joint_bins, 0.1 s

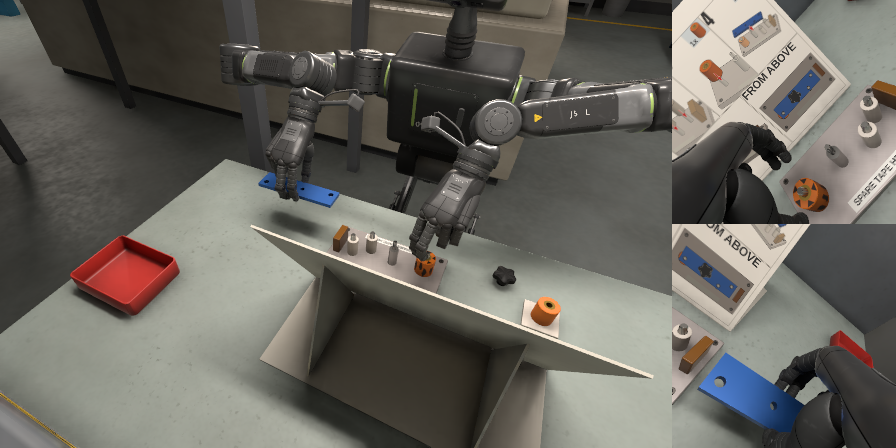R joints 110 56 -81 124 -110 88 -112, 479 -195 952, 0 0 -100, 100 0 0, 38, tips 15 20 124, 24 73 125, 6 73 125, -10 43 56, -22 42 51. L joints 135 38 -113 117 79 -61 69, 500 94 945, 0 0 -100, -97 25 0, 54, tips 15 -12 124, 24 -81 125, 6 -81 125, -10 -40 66, -21 -39 59. Torso joints 176. Base. Camera 1004 149 1426, -66 -32 -68, -44 90 1

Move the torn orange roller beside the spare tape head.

128 128 128 128 128 128 128 61 128 128 128 128 128 128 128 128 128 128 128 128 128 128 128 125 128 126 130 123 129 131 119 128 128 128 128 129 128 128 128 128 128 128 128 128 128 128 128 128 128 128
